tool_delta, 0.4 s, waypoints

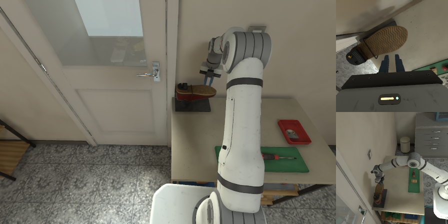R 227 594 701, -1 100 0, 94 1 -35, 17. Base. Head 5 50. Camera 820, 0 77 64, 100 0 0

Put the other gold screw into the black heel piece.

R499662534500500540500 E500499
